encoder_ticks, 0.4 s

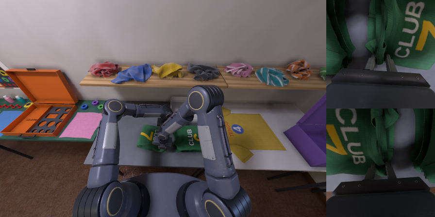R joints -27 58 1 113 -44 23 75, 360 7 19, 0 6 -100, -8 -99 -6, 29. L joints 2 77 41 80 -74 68 -117, 502 -6 20, 0 7 -100, 8 99 7, 29. Torso joints 520. Base. Head 0 48. Camera 52 0 772, 67 0 -74, 0 -100 0
1737,2712,2059,3328,1548,2304,2905,29,2071,2926,2514,2961,1203,2822,719,29,520,0,0,2048,2049,2594

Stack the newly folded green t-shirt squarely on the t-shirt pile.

1732,2717,2057,3326,1548,2300,2910,17,2074,2926,2511,2962,1202,2819,718,17,519,0,0,2048,2051,2593
